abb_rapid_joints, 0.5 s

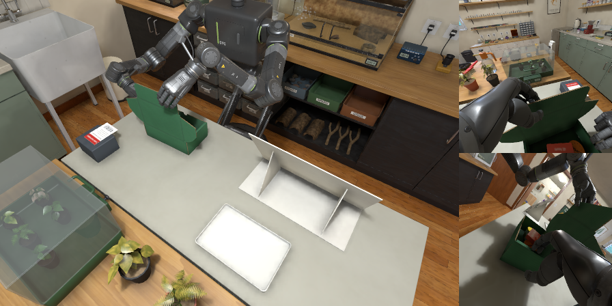R joints 48 30 -23 76 97 -85 -65, 529 -149 882, 3 42 -91, 6 91 42, 47, tips 15 16 125, 23 78 125, 7 79 125, -10 40 66, -21 39 60. L joints 73 20 -37 90 48 -80 55, 617 42 1074, 10 -53 -84, -99 0 -12, 16, tips 15 -32 124, 21 -62 125, 4 -63 125, -12 -61 122, -28 -62 110. Torso joints 249. Base. Camera 1176 644 1660, -58 -34 -75, -52 86 1
T_ROB_R: MoveAbsJ [48.1,29.5,-22.5,76.5,96.8,-85.5,-65.1], vmax, fine, tool0;
T_ROB_R: g_MoveTo 47.2;
T_ROB_R: Set_thumb [15.3,16.0,124.8];
T_ROB_R: Set_index [23.4,77.7,125.5];
T_ROB_R: Set_middle [6.5,78.8,124.7];
T_ROB_R: Set_ring [-9.7,40.0,65.6];
T_ROB_R: Set_little [-21.4,39.0,59.9];
T_ROB_L: MoveAbsJ [73.0,20.0,-37.5,90.0,48.2,-80.4,54.5], vmax, fine, tool0;
T_ROB_L: g_MoveTo 15.8;
T_ROB_L: Set_thumb [15.2,-32.0,124.1];
T_ROB_L: Set_index [20.9,-62.4,125.1];
T_ROB_L: Set_middle [4.2,-63.2,125.1];
T_ROB_L: Set_ring [-12.5,-60.6,121.5];
T_ROB_L: Set_little [-27.9,-62.2,109.6];
Set_torso [248.8];
Set_base [0.0,0.0,0.0];

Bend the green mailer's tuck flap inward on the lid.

T_ROB_R: MoveAbsJ [48.1,29.4,-23.0,76.2,96.3,-85.5,-65.1], vmax, fine, tool0;
T_ROB_R: g_MoveTo 45.9;
T_ROB_R: Set_thumb [15.3,15.9,124.8];
T_ROB_R: Set_middle [6.3,76.7,125.0];
T_ROB_R: Set_ring [-9.8,40.1,65.5];
T_ROB_R: Set_little [-21.1,38.9,60.4];
T_ROB_L: MoveAbsJ [73.1,19.9,-37.4,89.8,48.2,-80.4,54.4], vmax, fine, tool0;
T_ROB_L: g_MoveTo 0.8;
T_ROB_L: Set_thumb [15.1,-38.9,124.1];
T_ROB_L: Set_index [20.9,-53.8,125.3];
T_ROB_L: Set_middle [4.2,-54.2,125.2];
T_ROB_L: Set_ring [-12.5,-51.2,121.6];
T_ROB_L: Set_little [-28.0,-53.3,109.7];
Set_base [-0.1,0.1,0.0];
